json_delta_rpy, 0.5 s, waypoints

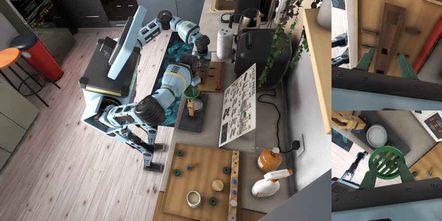R 473 -49 1150, 0 0 -100, 71 -70 0, 47. L 526 307 975, 0 -1 -100, 99 -12 0, 57. Base. Camera 570 -783 2028, -21 55 -81, 98 12 -17

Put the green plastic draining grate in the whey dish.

{"right": {"position": {"x": 5.7, "y": 58.1, "z": -59.7}, "rotation": {"roll": -0.1, "pitch": -0.5, "yaw": -0.1}, "grip": 0.47}, "left": {"position": {"x": 0.1, "y": -0.1, "z": 0.4}}}
